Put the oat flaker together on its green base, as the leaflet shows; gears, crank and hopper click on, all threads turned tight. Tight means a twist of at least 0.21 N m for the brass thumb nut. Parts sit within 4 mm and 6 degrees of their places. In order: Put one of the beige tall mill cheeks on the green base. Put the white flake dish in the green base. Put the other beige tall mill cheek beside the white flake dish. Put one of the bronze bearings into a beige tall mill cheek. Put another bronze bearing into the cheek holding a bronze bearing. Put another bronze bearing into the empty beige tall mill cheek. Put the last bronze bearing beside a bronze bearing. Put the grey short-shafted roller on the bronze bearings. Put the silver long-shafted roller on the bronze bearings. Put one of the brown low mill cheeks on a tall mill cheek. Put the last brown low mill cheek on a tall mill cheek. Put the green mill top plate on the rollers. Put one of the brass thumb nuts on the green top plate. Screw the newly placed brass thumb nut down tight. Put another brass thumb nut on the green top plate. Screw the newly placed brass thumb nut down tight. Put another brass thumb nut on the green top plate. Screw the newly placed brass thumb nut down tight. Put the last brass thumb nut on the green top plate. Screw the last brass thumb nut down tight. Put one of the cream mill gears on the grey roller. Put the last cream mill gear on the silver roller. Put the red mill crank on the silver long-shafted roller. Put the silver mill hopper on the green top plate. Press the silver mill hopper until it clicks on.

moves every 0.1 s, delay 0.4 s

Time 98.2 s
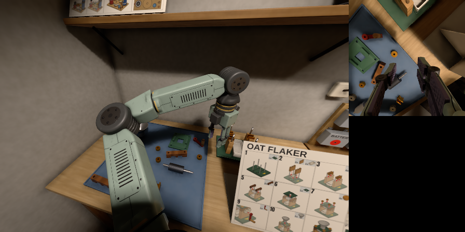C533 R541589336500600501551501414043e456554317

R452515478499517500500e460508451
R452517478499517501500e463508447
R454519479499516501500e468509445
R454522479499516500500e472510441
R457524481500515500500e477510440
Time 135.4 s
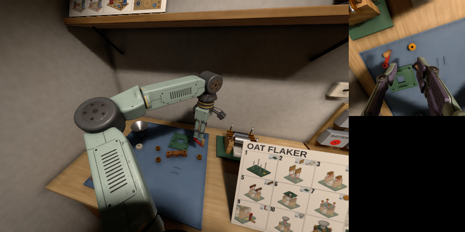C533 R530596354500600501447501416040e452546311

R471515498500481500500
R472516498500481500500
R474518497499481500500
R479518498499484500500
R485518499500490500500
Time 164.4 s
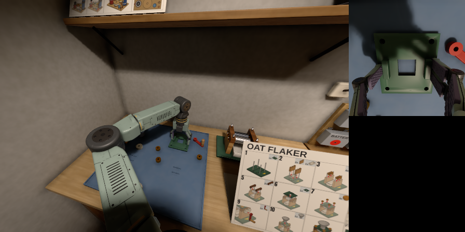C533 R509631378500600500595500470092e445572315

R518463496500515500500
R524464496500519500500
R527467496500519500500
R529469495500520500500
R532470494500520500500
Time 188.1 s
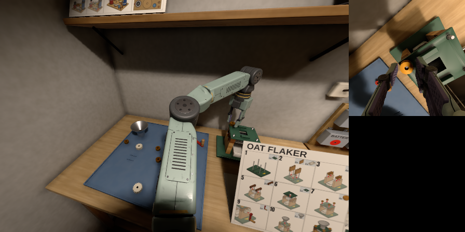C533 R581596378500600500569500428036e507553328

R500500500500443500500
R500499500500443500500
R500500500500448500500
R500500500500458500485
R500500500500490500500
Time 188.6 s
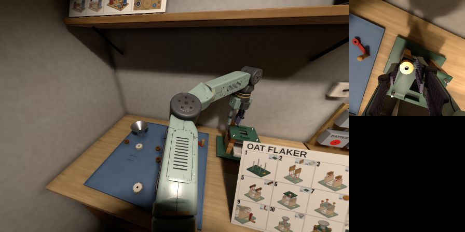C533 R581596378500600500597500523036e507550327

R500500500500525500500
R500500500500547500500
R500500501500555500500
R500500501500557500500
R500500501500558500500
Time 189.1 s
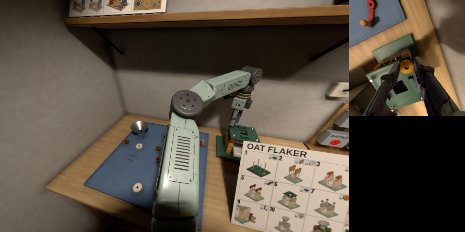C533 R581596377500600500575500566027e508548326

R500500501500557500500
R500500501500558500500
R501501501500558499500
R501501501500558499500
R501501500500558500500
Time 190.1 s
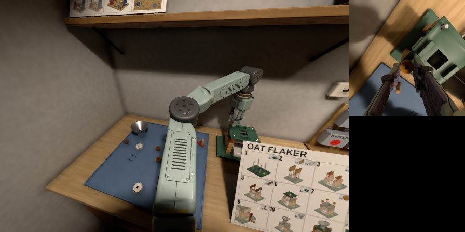C533 R581596377500600500533500406026e507554329

R501500500500519500500
R501500500500522500500
R501500500500534500500
R501501500500548500500
R501501500500555500500
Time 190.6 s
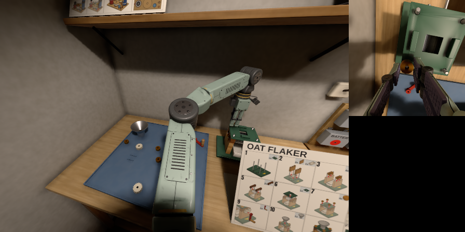C533 R581596378500600500485500401026e507555329

R501501500499558500500
R501501500499558500500
R501501499500557500500
R501501499500558500500
R500501500500556500500
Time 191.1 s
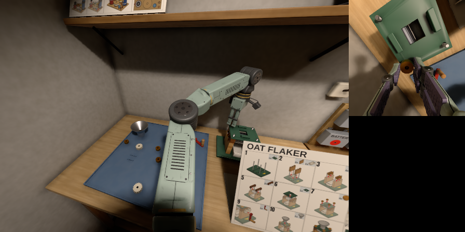C533 R581596378500600500420500439026e507557330

R500501500499554500500
R500501500500546500500
R500501499500528500500
hold
hold
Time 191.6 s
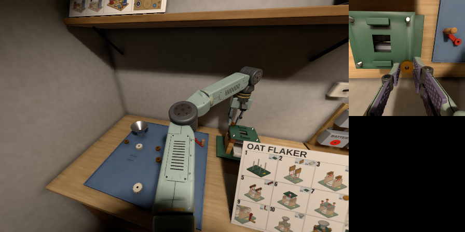C533 R581596378500600500407500537026e508558330

hold
R500500500499482500510
R500500500499464500500
R500500500500452500500
R500500500500447500500
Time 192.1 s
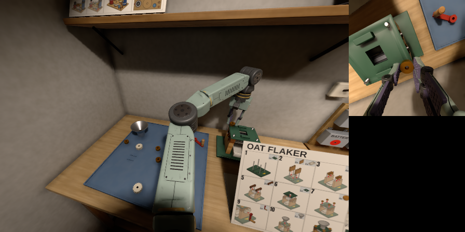C533 R581596378500600500424500566026e507559330

R500499500500445500500
R500499500500444500500
R500499500500444500500
R500500500500444500500
R500500500500445500500
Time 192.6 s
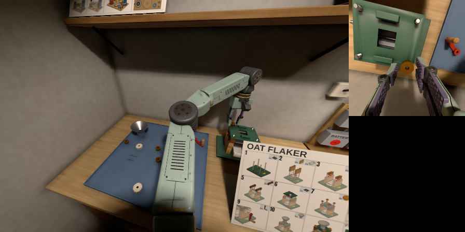C533 R581596378500600500400500498036e508558330

R500500500500444500500
R500499500500445500500
R500500500500444500500
R500500500500444500500
R500500501500444500500
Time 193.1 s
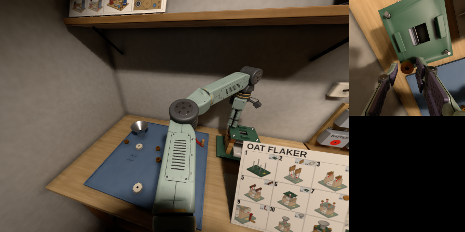C533 R581596378500600500448500414036e507556329

R500499500500444500500
R500500500500444500500
R500500500500444500500
R500500500500444500500e500498499
R500500500500445500500
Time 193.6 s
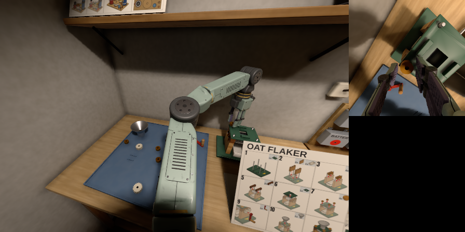C533 R581596378500600500545500411037e507554329

R500500500500445500500
R500500500500448500500
R500500500500458500485
R500500500500491500500
R500500500500524500500
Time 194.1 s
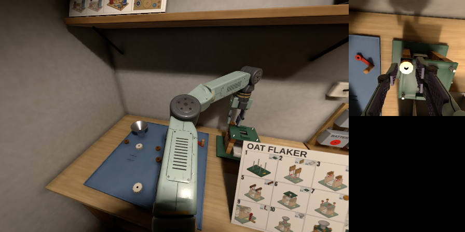C533 R581596378500600500600500490037e507551328

R500500500500546500500
R501500500500553500500
R501500500500556500500
R501500500500556500495
R501500500500555499500
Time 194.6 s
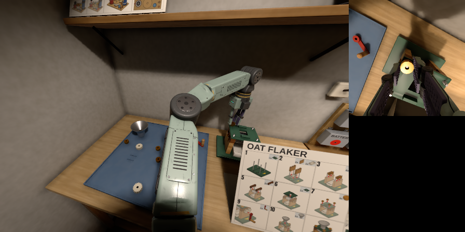C533 R581595378500600500600500510027e507550327

R501500500500557499500
R501500500500556500500
R501500500500556500500
R501500500500556500500
R501500500500555499500
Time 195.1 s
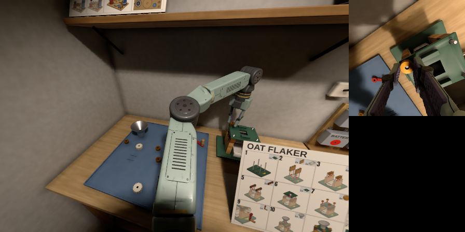C533 R581595378500600500562500421026e507553329

R501500500500557499500
R501500500500556500500
R501500500500555500500
R501500500500555500500
R501500500500555500500
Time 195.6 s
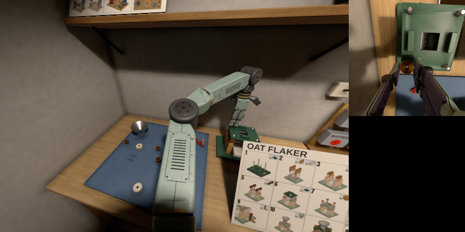C533 R581596378500600500465500406026e507556329

R501500500500556500500
R501500500500555500500
R501500500500553500500
R501500501500540500500
R501500501500525500500
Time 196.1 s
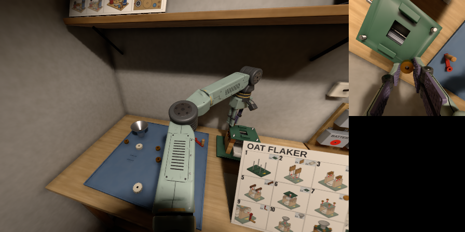C533 R581596378500600500402500480026e507558330

R501500501500516500500
R501500500500515500500
R501500500501514500500
R501500500501513499500
R501500501500509500500
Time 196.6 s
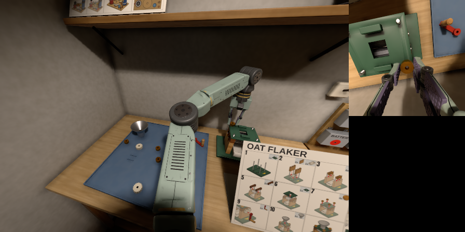C533 R581596378500600499412500548026e508559330

R501500501500504500500
hold
hold
R500500500500500500500
hold
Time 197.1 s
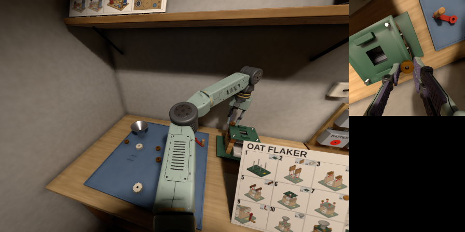C533 R581596378499600499425500566026e508559330

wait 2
R500500500500483499510
R501500500501465499500
R501500500501454500500
R500500500500451500500
R499500500500450500500
R499500500500449500500
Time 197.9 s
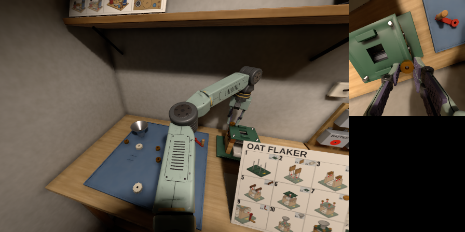C533 R581596377500600500416500553030e508559330

R500500500500448500500
R500500500500449500500
R500500500500448500500
R500500500500449500500
R500500500500449499500
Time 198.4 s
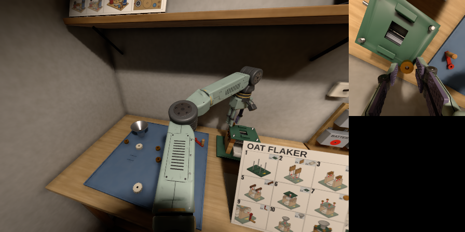C533 R581596377500600501406500467036e507557330

R499500500500449500500
R499500500500452500500
R500500500500462500480
R500500500500493500500
R500500500500523500500
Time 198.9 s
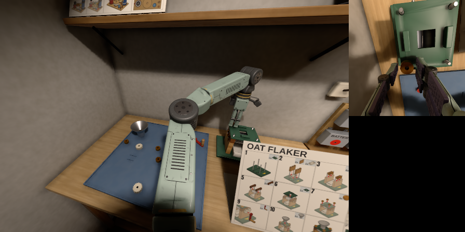C533 R581596377500600500470500404036e507556329

R500500500500540500500
R500500499500542500500
R500500499500538500500
R500500499500532500500
R500500499499529500500
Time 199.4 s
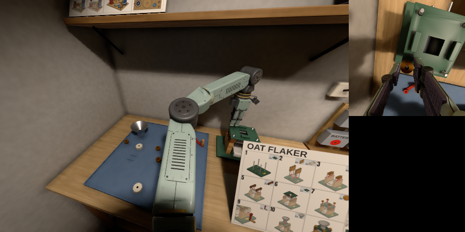C533 R581596378500600500487500401027e507555329

R500500499499528500500
R500500499500521500500
R500500499500514500500
R500500499500510500500
R500500499500509500500
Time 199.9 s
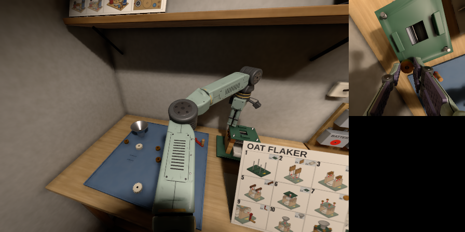C533 R581596378500600500431500427026e507556330

R500500500500500500500
hold
hold
hold
hold
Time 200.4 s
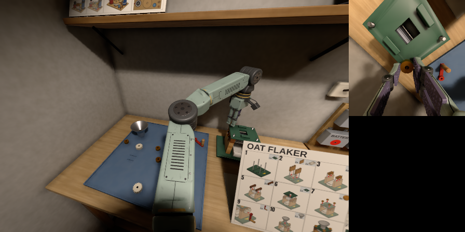C533 R581596378500600501416500445026e507557330

R500500500500500500500
R500500500500505500500
R500500500500511500500
R500500500500513500500
R500500500500511500500
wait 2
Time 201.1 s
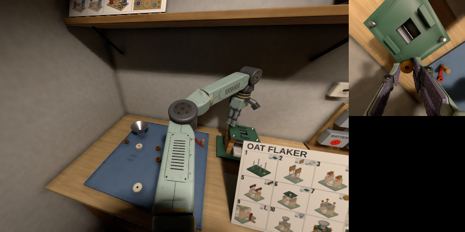C533 R581596378500600500417500444026e507557330

R500500500500501500500
hold
hold
R500500500500504500500
R500500500500508500500
R500500500500508500500
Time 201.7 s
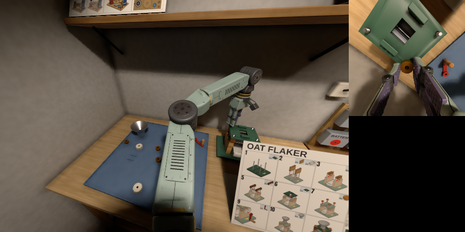C533 R581596378500600500410500456026e507557330

R500500500500507500500
hold
hold
R500500500500504500500
R500500500500506500500
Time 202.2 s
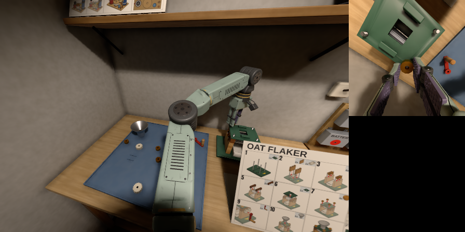C533 R581596378500600500407500464026e507557330

R500500500500506500500
R500500500500505500500
hold
hold
R500500500500501500512
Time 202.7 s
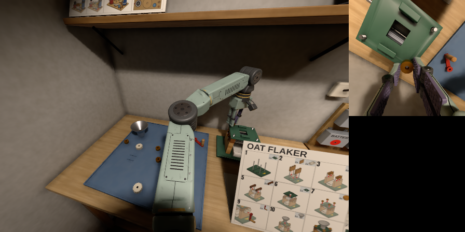C533 R581596378500600500405500470026e507557330

hold
hold
hold
R499498500
R497490500
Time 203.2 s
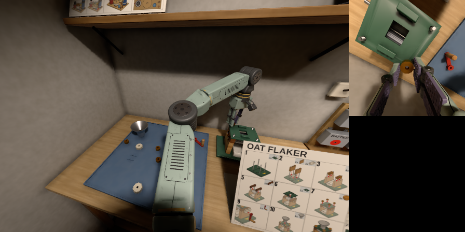C533 R581596378500600500404500473030e507558330

R493482499500499500500
R481482497500493500500
R467487495500485500503
R456495494500478500503
R451499493500474500500
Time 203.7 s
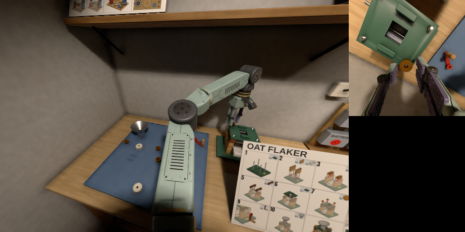C533 R580593378500600500404501473038e507557330

R449503492499473500500
R448505492499473500500
R447507492499473500500
R449508493499473500500
R449510493499473501503
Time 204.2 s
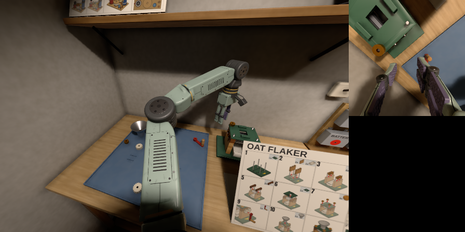C533 R560589375500600501418501443041e489553328

R448511492499473501500
R449511492499473500500
R450511493499473500500
R450513493499473500500
R450514492499473500500
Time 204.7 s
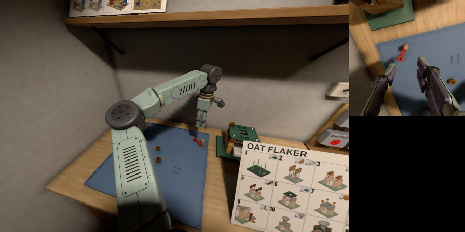C533 R533593371500600501455501411044e463553321

R450515492500473500500
R450516493500473501500
R451517493499474501500
R452519493499474500500
R456520493500475500500
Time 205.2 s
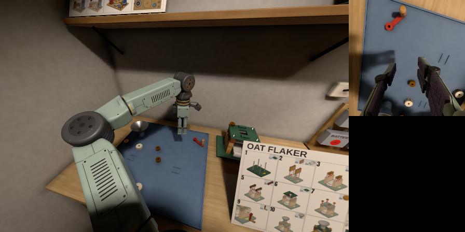C533 R507600367500600500502500400044e443555308

R460522494500477500500
R472520496500485500500
R484517498500493500500
R493510499
hold
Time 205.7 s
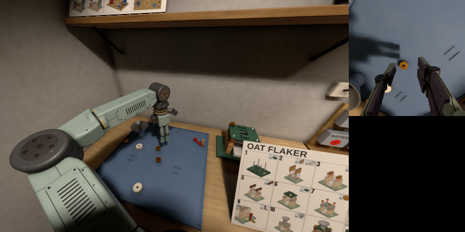C533 R480611363500600500551500414044e426559290

hold
hold
R501509500500500501500
R501518500
R501525501
R500525501
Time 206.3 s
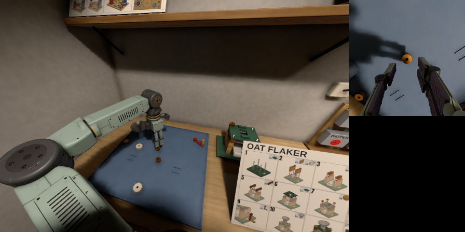C533 R475616362500600500557500418044e424561288

R500523500
R500517500
R500509500
hold
hold
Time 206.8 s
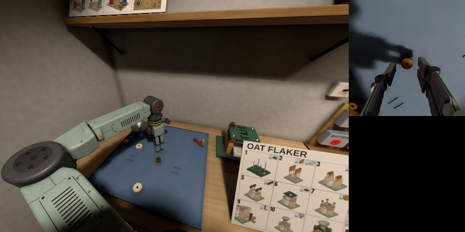C533 R476625362500600500557500418044e423565289

R500500499500500500477
hold
R500500500
hold
hold
hold
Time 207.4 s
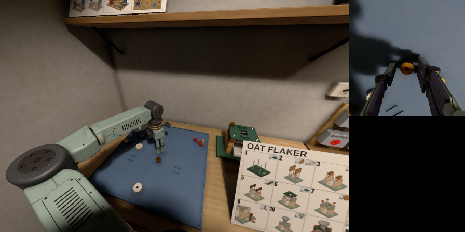C533 R476629362500600500557500418044e423567289

hold
hold
hold
hold
hold
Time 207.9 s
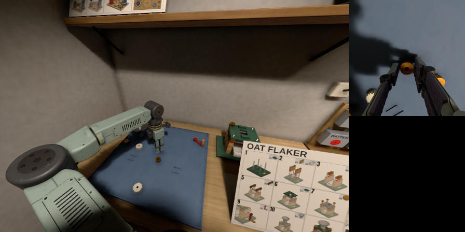C533 R476629362499600500557500418027e423567289

hold
R501488500
R504477499500499500500
R515469499500492500500
R527468498499484500500
R538469498500479500500
